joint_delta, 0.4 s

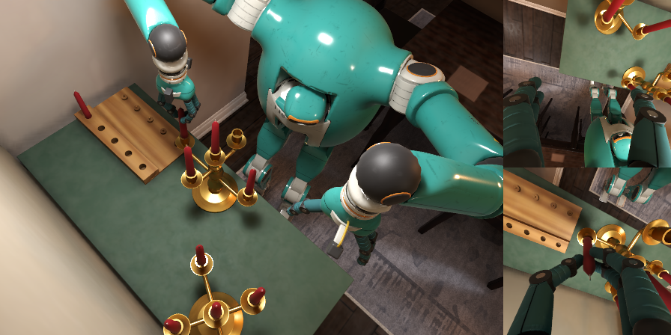R joints 127 87 -99 129 -67 80 135, 356 -239 296, -1 1 -100, -29 96 1, 6, tips 0 -12 145, 12 11 146, -12 10 146. L joints 114 63 -61 84 -73 114 -38, 489 208 441, 0 0 -100, 0 -100 0, 126, tips 0 75 145, 12 -74 147, -12 -74 147. Torso joints 459. Base. Camera 746 138 1014, -44 -17 -88, -52 85 10

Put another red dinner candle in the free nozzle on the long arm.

R500500500500500500500509t500495500i500505500m500505500 L501500500500500501500500 B500500500
